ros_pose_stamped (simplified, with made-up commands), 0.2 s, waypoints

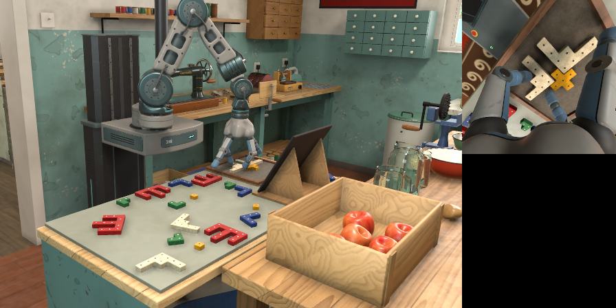R 387 114 46, 0 0 -100, 100 -1 0, 43, tips 0 -31 157, 124 0 139, 0 31 158, -124 0 138. Base. Camera 1306 -1052 507, -61 74 -28, 77 64 3
pose: {position: {x: 0.3867, y: 0.1145, z: 0.0459}, orientation: {x: -0.709, y: -0.705, z: 0.003, w: 0.000}}
gripper: {position: 0.0432}
thumb: {thumb_x: 0.0000, thumb_y: -0.0310, thumb_z: 0.1574}
index: {index_x: 0.1236, index_y: 0.0000, index_z: 0.1386}
middle: {middle_x: 0.0000, middle_y: 0.0311, middle_z: 0.1575}
ring: {ring_x: -0.1238, ring_y: 0.0000, ring_z: 0.1384}
base: {forward: 0.0000, left: 0.0000, turn_left: 0.000}

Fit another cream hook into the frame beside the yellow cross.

pose: {position: {x: 0.3835, y: 0.1183, z: 0.0609}, orientation: {x: -0.706, y: -0.708, z: 0.001, w: 0.000}}
gripper: {position: 0.0423}
thumb: {thumb_x: 0.0000, thumb_y: -0.0308, thumb_z: 0.1573}
index: {index_x: 0.1232, index_y: 0.0000, index_z: 0.1387}
middle: {middle_x: 0.0000, middle_y: 0.0313, middle_z: 0.1575}
ring: {ring_x: -0.1234, ring_y: 0.0000, ring_z: 0.1384}
base: {forward: 0.0002, left: 0.0000, turn_left: -0.001}
